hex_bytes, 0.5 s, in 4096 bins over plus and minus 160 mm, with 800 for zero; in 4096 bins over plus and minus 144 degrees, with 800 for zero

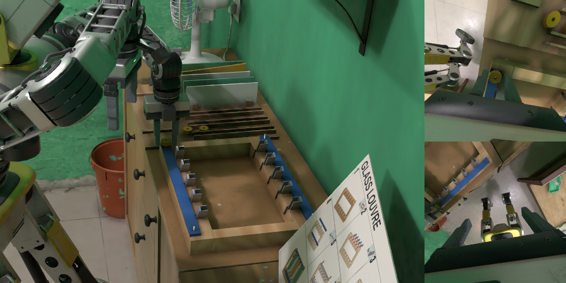R -147 615 1183, 0 100 0, -18 0 -98, 110. L -78 873 1519, 0 100 0, 97 0 23, 33. Base. Camera 941, 2 50 87, 100 -5 0

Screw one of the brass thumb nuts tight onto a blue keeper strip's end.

800800800800800800000800800800800801A18FF4800800800
